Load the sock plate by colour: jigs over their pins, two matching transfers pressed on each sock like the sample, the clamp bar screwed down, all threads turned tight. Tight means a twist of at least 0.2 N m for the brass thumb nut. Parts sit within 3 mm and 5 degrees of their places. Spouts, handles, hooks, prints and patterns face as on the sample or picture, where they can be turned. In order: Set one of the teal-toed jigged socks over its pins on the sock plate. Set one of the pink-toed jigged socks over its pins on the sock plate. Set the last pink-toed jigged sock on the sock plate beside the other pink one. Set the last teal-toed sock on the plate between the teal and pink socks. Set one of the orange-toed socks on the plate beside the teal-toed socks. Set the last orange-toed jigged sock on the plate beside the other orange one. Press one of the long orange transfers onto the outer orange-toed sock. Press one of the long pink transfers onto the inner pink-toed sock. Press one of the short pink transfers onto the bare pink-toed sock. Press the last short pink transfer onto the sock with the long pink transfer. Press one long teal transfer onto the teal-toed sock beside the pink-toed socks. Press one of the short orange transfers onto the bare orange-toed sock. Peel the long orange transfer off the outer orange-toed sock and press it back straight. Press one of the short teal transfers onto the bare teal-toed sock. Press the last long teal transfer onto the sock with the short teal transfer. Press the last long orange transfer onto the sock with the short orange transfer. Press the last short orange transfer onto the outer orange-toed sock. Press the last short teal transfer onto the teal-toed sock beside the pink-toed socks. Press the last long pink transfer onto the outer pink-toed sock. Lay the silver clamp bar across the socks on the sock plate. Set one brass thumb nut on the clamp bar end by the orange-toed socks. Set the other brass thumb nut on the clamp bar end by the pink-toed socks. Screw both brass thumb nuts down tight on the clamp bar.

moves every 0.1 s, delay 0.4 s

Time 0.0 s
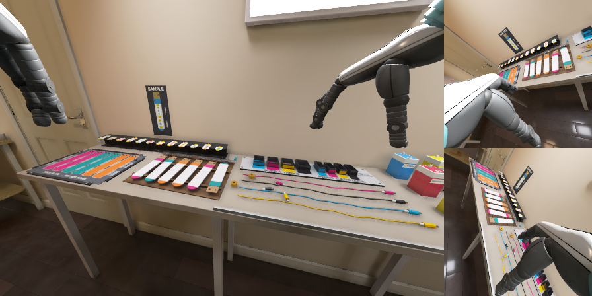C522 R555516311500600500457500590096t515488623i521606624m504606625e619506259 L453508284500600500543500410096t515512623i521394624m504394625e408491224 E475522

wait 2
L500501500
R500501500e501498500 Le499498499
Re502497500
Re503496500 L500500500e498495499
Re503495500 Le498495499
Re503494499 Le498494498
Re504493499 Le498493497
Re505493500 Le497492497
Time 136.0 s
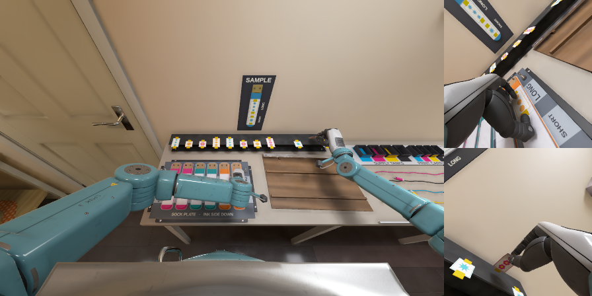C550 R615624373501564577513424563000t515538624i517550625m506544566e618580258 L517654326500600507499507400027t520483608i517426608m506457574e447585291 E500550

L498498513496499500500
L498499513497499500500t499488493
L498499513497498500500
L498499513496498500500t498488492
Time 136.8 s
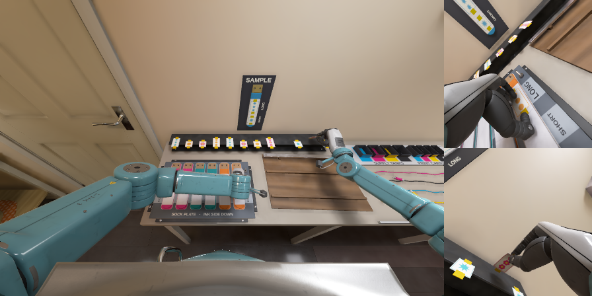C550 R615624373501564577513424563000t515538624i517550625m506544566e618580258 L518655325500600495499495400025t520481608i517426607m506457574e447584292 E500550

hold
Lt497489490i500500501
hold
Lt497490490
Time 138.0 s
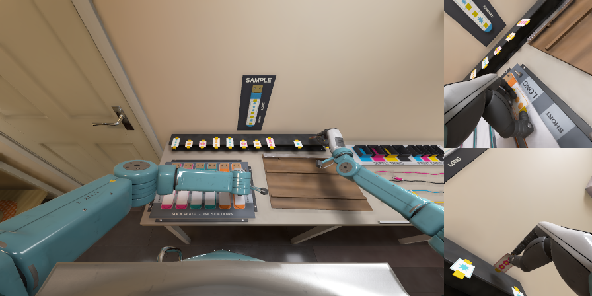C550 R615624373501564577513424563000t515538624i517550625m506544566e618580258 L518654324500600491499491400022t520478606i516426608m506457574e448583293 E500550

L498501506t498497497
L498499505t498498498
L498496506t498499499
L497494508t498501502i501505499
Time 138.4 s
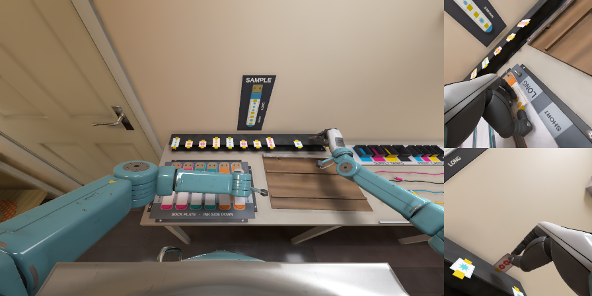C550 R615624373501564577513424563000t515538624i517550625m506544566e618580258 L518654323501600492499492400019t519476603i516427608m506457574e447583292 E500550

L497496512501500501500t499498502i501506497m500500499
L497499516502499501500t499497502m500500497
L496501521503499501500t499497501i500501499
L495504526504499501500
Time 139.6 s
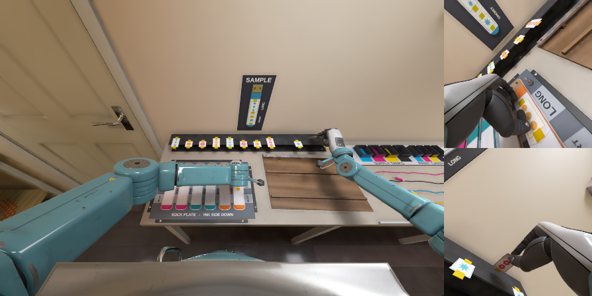C550 R615624373501564577513424564000t515538624i517550625m506544566e618580257 L516653335499600498501498400015t517474606i517432607m506457572e449582293 E500550

hold
hold
L501500500499501499500e500496502
L501501500498501499500e501496503
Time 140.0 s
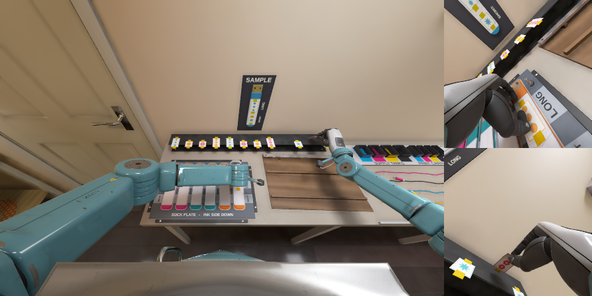C550 R615624373501564577513424564000t515538624i517550625m506544566e618580257 L516654335499600498501498400016t517475607i517431607m506457574e449582292 E500550

L501501500498500500500
L501502499498500500500
L501501500
L500502500
L500502500e500505497
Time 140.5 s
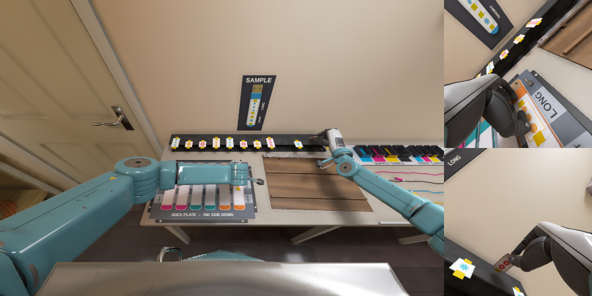C550 R615624373501564577513424564000t515538624i517550625m506544566e617580257 L516654335500600496500496400016t517475607i517431607m506457574e449581293 E500550

L500502500e499507495
L500502500e500507495
L500503500e500504496
hold
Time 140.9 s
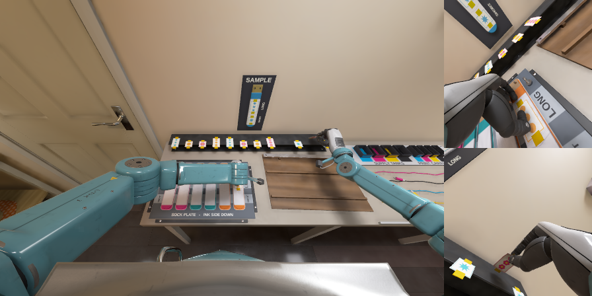C550 R615624373501564577513424564000t515538624i517550625m506544566e618580257 L516655335500600495500495400016t517475607i517431607m506457574e449581293 E500550

L500500500i499499502
hold
hold
hold
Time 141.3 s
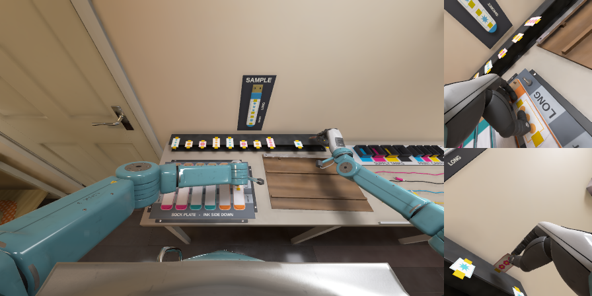C550 R615624373501564577513424564000t515538624i517550625m506544566e618580257 L516655335500600495500495400015t517475607i517432607m506457574e449583291 E500550

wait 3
L500501499
L500502498
hold
L499502497
L499503496
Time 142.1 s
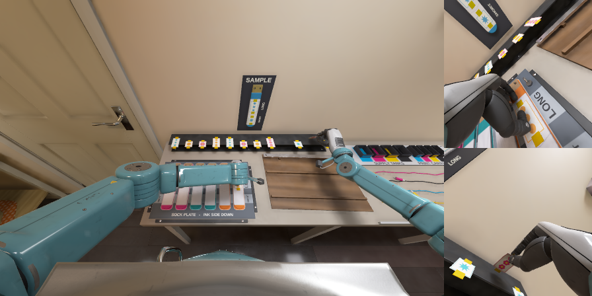C550 R615624373501564577513424564000t515538624i517550625m506544566e617580257 L517655335500600495500495400016t517475607i517432608m506457574e449583291 E500550

hold
L500502497
L500502496
hold
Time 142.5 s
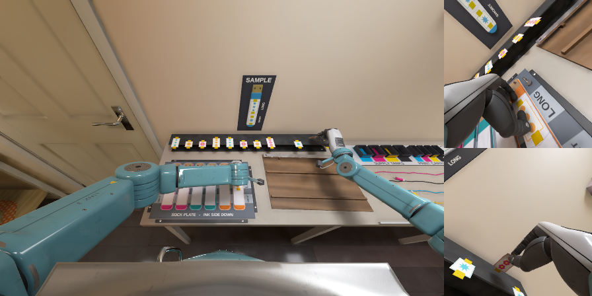C550 R615624373501564577513424564000t515538624i517550625m506544566e617580257 L516655334500600495500495400016t517475607i517431608m506457574e449583291 E500550

L499503497
L499503497
L499503497
L500503497
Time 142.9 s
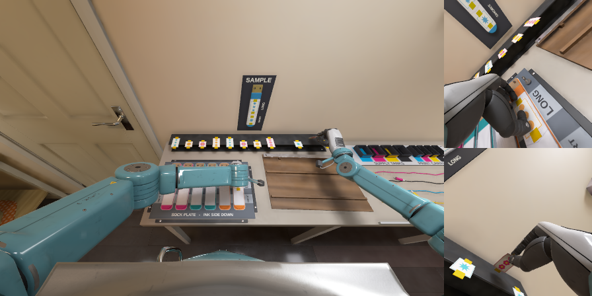C550 R615624373501564577513424564000t515538624i517550625m506544566e617580257 L517655333500600495500495400016t517475607i517431608m506457574e449584291 E500550

L500503496
Li500501500
L499503496
L499503495
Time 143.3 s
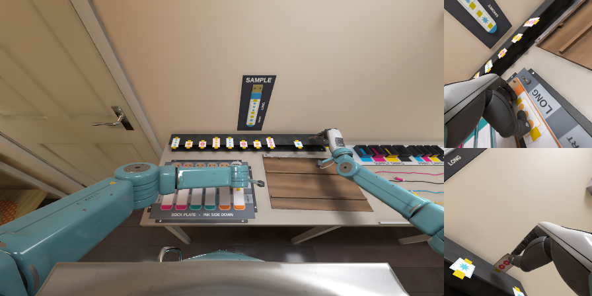C550 R615624373501564577513424564000t515538624i517550625m506544566e617580257 L517655333500600496500496400016t517475607i517430608m506457574e448584291 E500550

Li500503500
L499503495i500504500
Li500505500
L500503496
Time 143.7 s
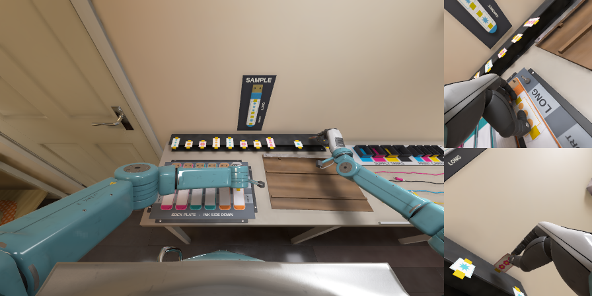C550 R615624373501564577513424564000t515538624i517550625m506544566e617580257 L517655332501600496500496400017t517475607i517429608m506457574e448584291 E500550

Li501506500
Li501507499
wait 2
Li501508498
hold
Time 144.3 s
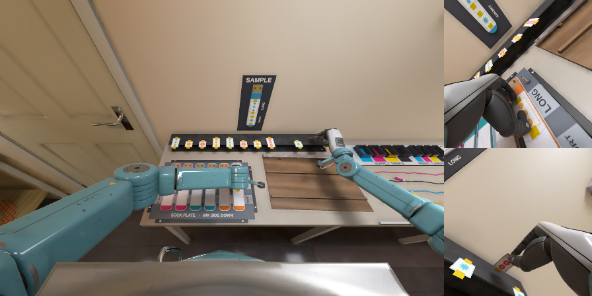C550 R615624373501564577513424564000t515538624i517550625m506544566e618580257 L516655332500600496501496400017t517475607i517429609m506457574e448584291 E500550

L500503495
L500503494499501500500i501509498
L500503493
Li501510497
L501503492501500500500
L501503492503500500500
L501503492504501500500i502511496
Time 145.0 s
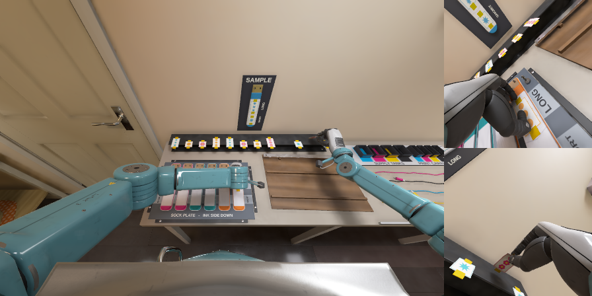C550 R615624373501564577513424564000t515538624i517550625m506544566e617580257 L516655332501600496500496400017t517475607i517429609m506457574e447584291 E500550

L501502492504501500500i502512496
L501502492504500501500i502512495
L501501492504500500500i502513495
L501501492504501500500i502514494
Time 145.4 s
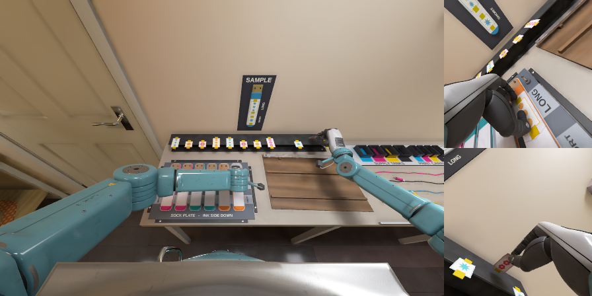C550 R615624373501564577513424564000t515538624i517550625m506544566e617580257 L516655331501600500500500400017t517475607i516429609m506457574e447585290 E500550

L501501492505501500500i502514493
L501501492505500500500i503515493
L501501492504500500500i503515492
hold
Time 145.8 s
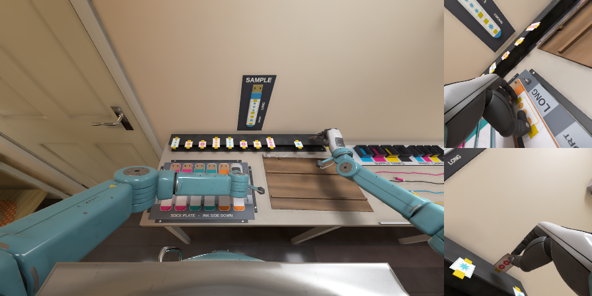C550 R615624373501564577513424564000t515538624i517550625m506544566e617580256 L516655331500600506500506400017t517475607i517428610m506457574e447586289 E500550

L502502492501501500500i503516492
L502502492i503516492
hold
Li502516491
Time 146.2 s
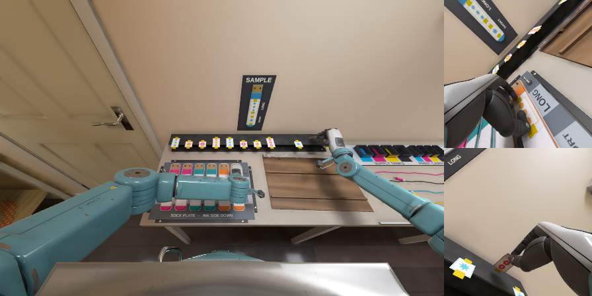C550 R615624373501564577513424564000t515538624i517550625m506544566e617580256 L516654331500599513500513401017t517475606i517429609m506457574e447587288 E500550

Li502517491
L502502492498500500500i503517491
L501501491497500500500
L501501491496501500500i503517491
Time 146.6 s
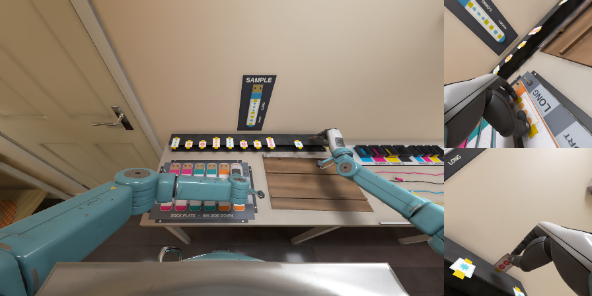C550 R615624373501564577513424564000t515538624i517550625m506544566e617580256 L516654332500599514500514401017t517475606i517429608m506457574e447587288 E500550

L502501491495501500500
L502501491495501500500
L502501491495501500500e500497503
L502503491494501500500
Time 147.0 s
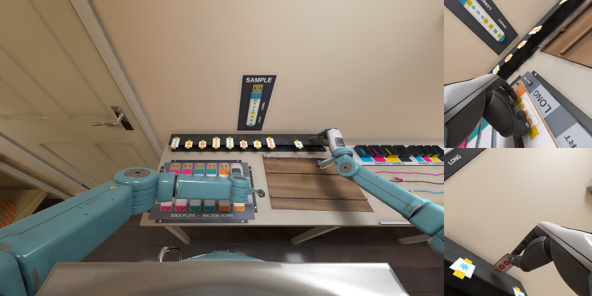C550 R615624373501564577513424564000t515538624i517550625m506544566e617580256 L516654332500599512501512401016t517475607i517430607m506457574e447587289 E500550

L502504491495501500500i502513497
L503506491i501508501
Li498493507
Li497487506
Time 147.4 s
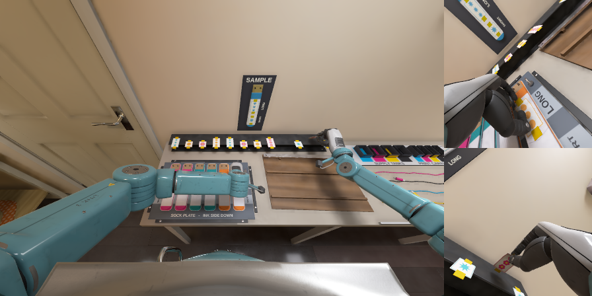C550 R615624373501564577513424564000t515538624i517550625m506544566e618580257 L516652332500600507500507400014t517475607i518436602m506457574e447585290 E500550

Li497487506
Li499492502
hold
L500497500i500499500
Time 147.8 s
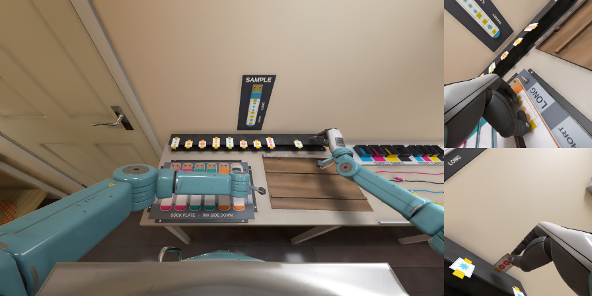C550 R615624373501564577513424564000t515538624i517550625m506544566e618580257 L516654330500600503500503400012t517475607i518439605m506456574e447585290 E500550

L500493500
L498489500501502499500
L496486500502505499500
L493486500504510498500
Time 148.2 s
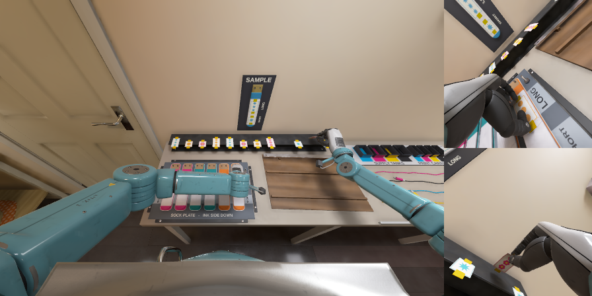C550 R615624373501564577513424564000t515538624i517550625m506544566e618580257 L516653330500600503499503400016t517475607i517432607m506456574e447585291 E500550

L490489499506514498500
L488492499507517497500
L487492499507518496500e467490503
L487492499508518496500e467489503
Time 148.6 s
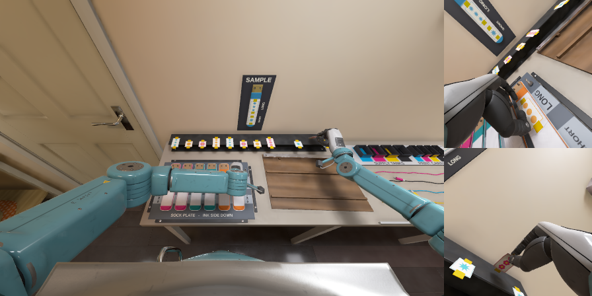C550 R615624373501564577513424564000t515538624i517550625m506544566e618580257 L516648330501600505494505400016t517475607i517431608m506456574e444584292 E500550

L487492500508518497500
L487493499507518497500
L488492500507518496500
L487493499507518496500
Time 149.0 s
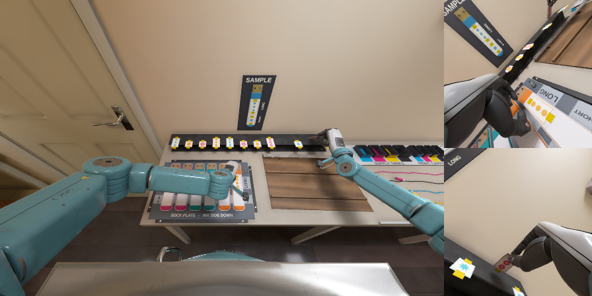C550 R615624373501564577513424563000t515538624i517550625m506544566e618580257 L510644330509598516468518407016t517475607i517431608m506456574e427579294 E500550

L487492500508518497500
L490493500507515497500
L492496500505511498500e485493496
L495498500502506499500
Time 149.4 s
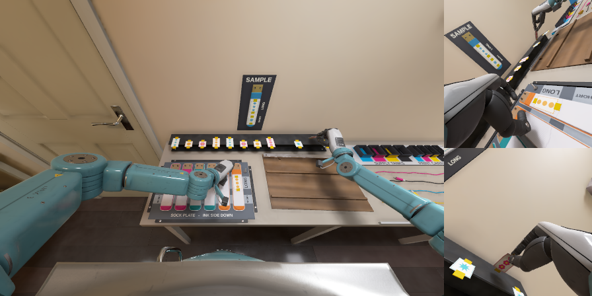C550 R615624373501564577513424564000t515538624i517550625m506544566e618580257 L506641330518596522448528419016t517475607i517431608m506456574e418576293 E500550

hold
hold
hold
Lt507497502i499495503m500500502
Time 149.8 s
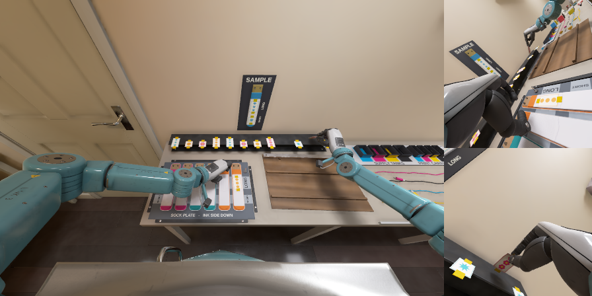C550 R615624373501564577513424564000t515538624i517550625m506544566e618580257 L502638330526593527435537434016t517475607i517431608m506456574e408573290 E500550

Lt530482502i499477509m499497521
Lt545463493i502450505m497462549
Lt542447479i506441493m498408537
Lt518442468i508454485m499399508
Lt495453471i508476486
Lt491473481i505489491
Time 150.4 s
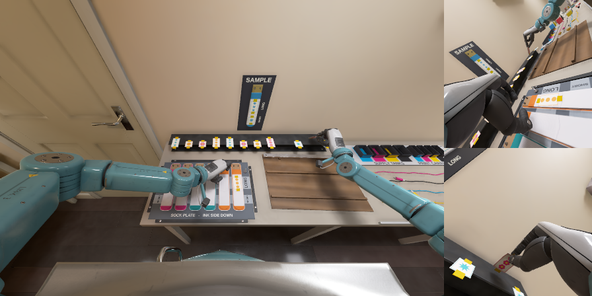C550 R615624373501564577513424564000t515538624i517550625m506544566e618580257 L502638330526593526435537434015t526471609i516424612m506457580e407573290 E500550

Lt491489492i501501502m500497498
Lt495509507i493528520m500531516
Lt490525514i491562528m500576511
Lt480539513i493582518m502596474
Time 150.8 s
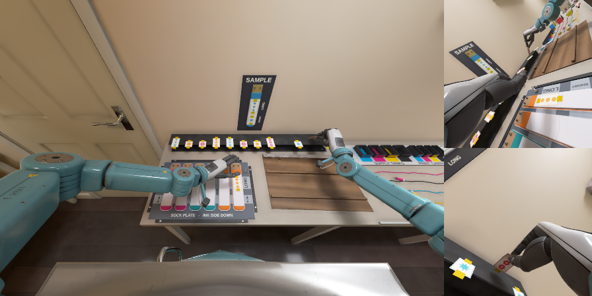C550 R615624373501564577513424564000t515538624i517550625m506544566e618580257 L502638330526593526435537434029t565402577i525362602m504354610e407573290 E500550

Lt469546500i498567504m502570454
Lt474535495i501536497
Lt483519494i502513497
Lt491509497i500502500
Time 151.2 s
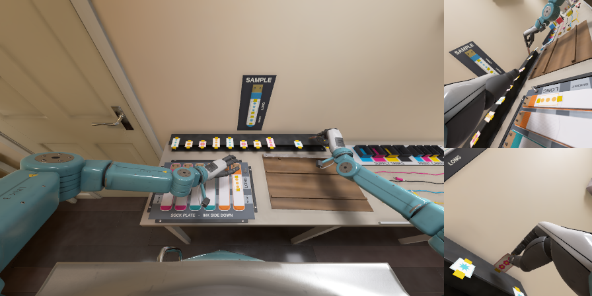C550 R615624373501564577513424564000t515538624i517550625m506544566e618580257 L502638330526593526435537434005t556407583i519387620m504386625e407573290 E500550

Li500504499m500500495
R494500497 Lt497502499
R484501494
R470501488 Lt499501499
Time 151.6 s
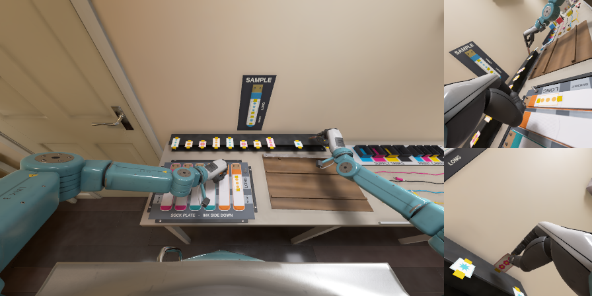C550 R615624373501564577513424564000t515538624i517550625m506544566e618580257 L502638330526593526435537434000t525453582i517449626m506456579e407573290 E500550

R457502483
R449502480
R446503479
R446503479500499500500e493510495
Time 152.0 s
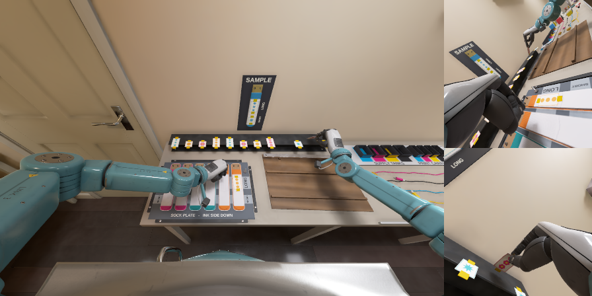C550 R612624372501564577513424564000t515538624i517550625m506544566e618581256 L502638330526593526435537434000t521455581i517452625m506456575e407573290 E500550

R446503479
R446502480
R445503479
R446503479
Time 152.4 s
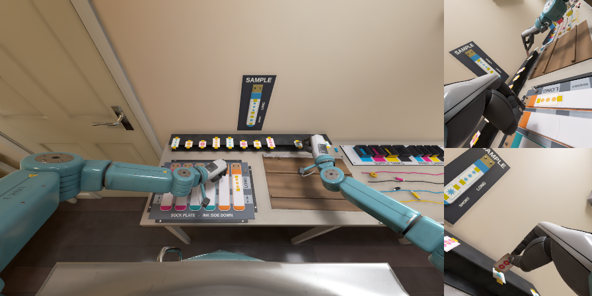C550 R589625363501564577513424564000t515538624i517550625m506544566e615586250 L502638330526593526435537434000t521456580i517452624m506456575e407573290 E500550

R446503479
R446502479
R446502479500499500500
R448502480e470518500
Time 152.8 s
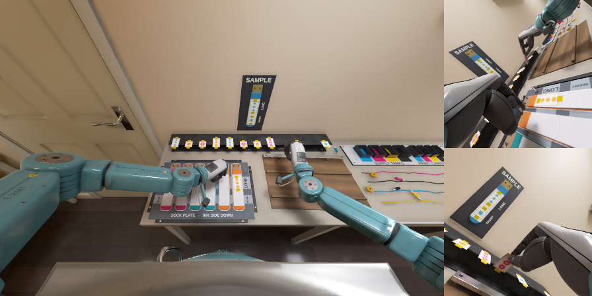C550 R569626355501564577512424564000t515538624i517550625m506544566e610592249 L502638330526593526435537434000t521456580i517452624m506456575e407573290 E500550

R449502480e469517501
R459502485
R472502489
R486501495
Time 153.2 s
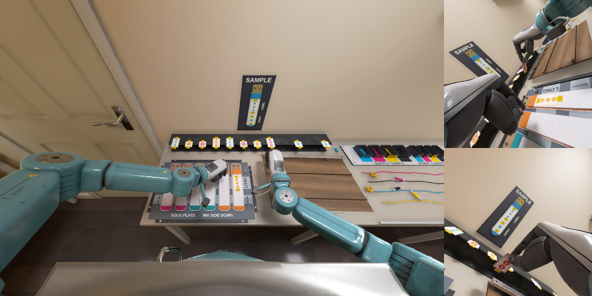C550 R546627346500564577512424564000t515538624i517550625m506544566e599601248 L502638330526593526435537434000t521456580i517452624m506456575e407573290 E500550

R495500498
hold
hold
hold
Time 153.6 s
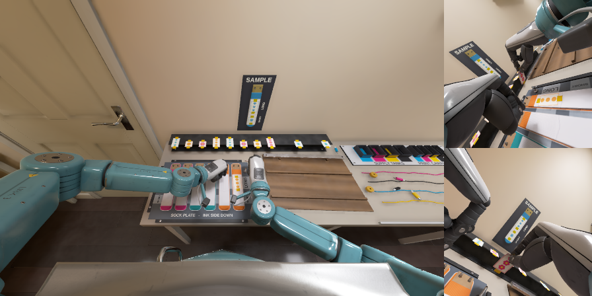C550 R529628339500564577512424564000t515538624i517550625m506544566e588606248 L502638330526593526435537434000t521456580i517452624m506456575e408573290 E500550

hold
hold
R501500499
hold
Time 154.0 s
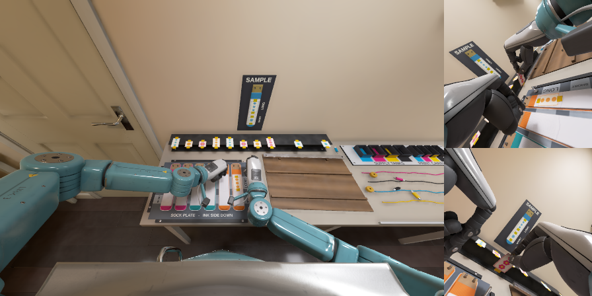C550 R528628339500564577512424564000t515538624i517550625m506544566e587607248 L502638330526593526435537434000t521456580i517452624m506456575e407573290 E500550

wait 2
B500501500
B500508500
B500520500
B499532500
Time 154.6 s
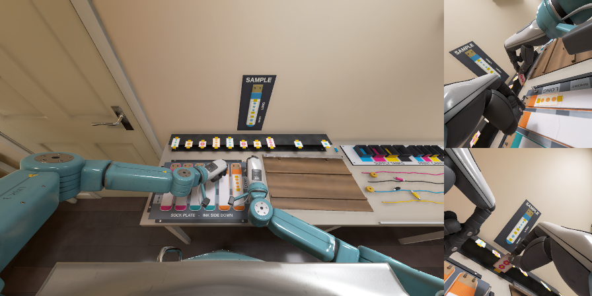C550 R528628338500564577512424564000t515538624i517550625m506544566e587607248 L502638330526593526435537434000t521456580i517452624m506456575e407573290 E500550

B499543500
R498499500 B499552500
B499558500
B499562500
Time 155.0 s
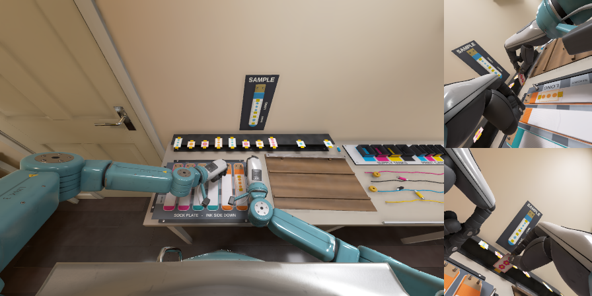C550 R527628338500564577512424564000t515538624i517550625m506544566e588607248 L501638330526593526435537434000t521456580i517452624m506456575e408573290 E500550

R499500500 B499563500
L500500500 B499563500
B499560499
B499554499
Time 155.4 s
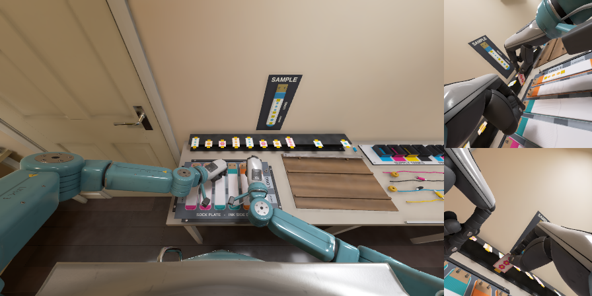C550 R528628338500564577512424564000t515538624i517550625m506544566e587607248 L502638330526593526435537434000t521456580i517452624m506456575e407573290 E500550

B499545500
B499536500
B500525500
B500513500
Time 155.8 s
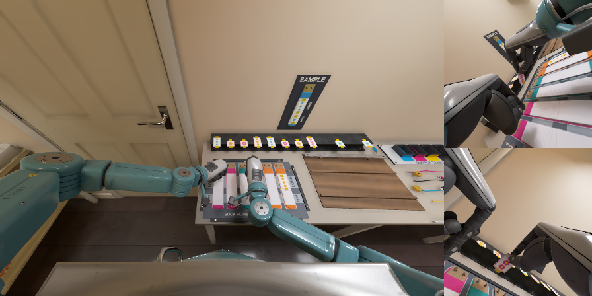C550 R528628338500564577512424564000t515538624i517550625m506544566e591607248 L502638330526593526435537434000t521456580i517452624m506456575e411573290 E500550

hold
hold
hold
hold
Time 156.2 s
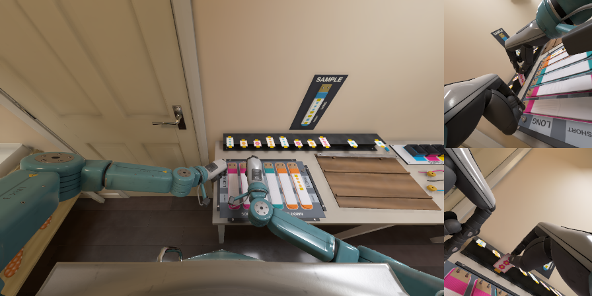C550 R528628339500564577512424564000t515538624i517550625m506544566e589607248 L502638330526593526435537434000t521456580i517452624m506456575e409573290 E500550

hold
hold
hold
R500505493 L504501504500502500500
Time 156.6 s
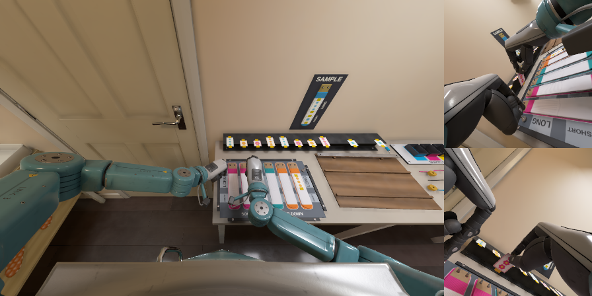C550 R528628339500564577512424564000t515538624i517550625m506544566e587607248 L502638330526593526435537434000t521456580i517452624m506456575e407573290 E500550

R501510486 L509503509500504500500
R501517481 L517505515500507500500
R501521481 L522506519500510500500
R500523483 L525506522500511500500
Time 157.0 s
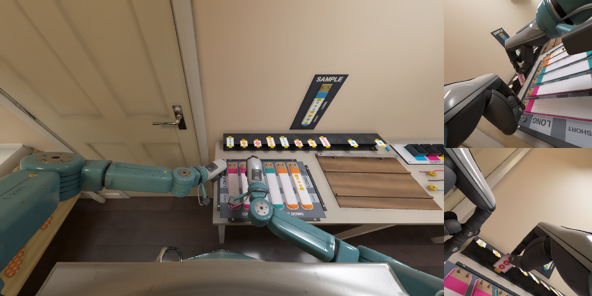C550 R528628338500564577512424564000t515538624i517550625m506544566e587607248 L502638330526593526434537434000t521456580i517452624m506456575e407573290 E500550

R500521486 L525506523500511500500
R500517489 L523506520500510500500
R500513491 L519505517500508499500
R500510491 L511503511501505499500
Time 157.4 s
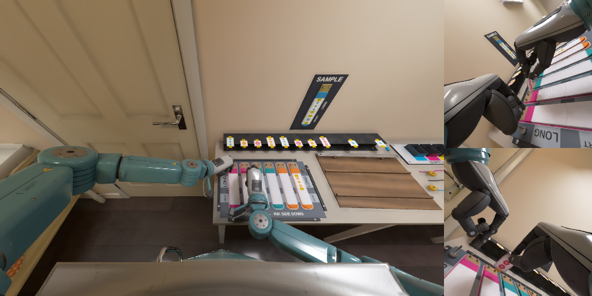C550 R528635331500564577512424564000t515538624i517550625m506544566e588608243 L510640337529593523427537442000t521456580i517452624m506456575e414572294 E500550

R500508492 L505502505
R500504495
R500502498 L500500500500500500500
hold
